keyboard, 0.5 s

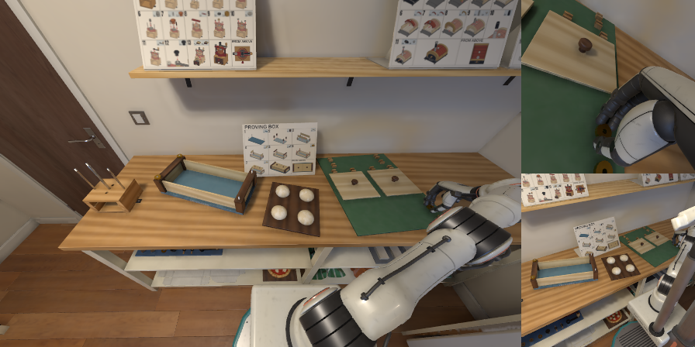R 831 701 499, -1 100 0, 24 0 97, 19, tips 22 43 177, 34 81 178, 8 84 178, -14 57 88, -30 57 79. Base. Head 0 44. Camera 1615, 0 69 72, 100 0 0

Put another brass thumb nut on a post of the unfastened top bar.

> r15 x15 middle 0 -1 -1 ring 0 2 -5 little -1 2 -4
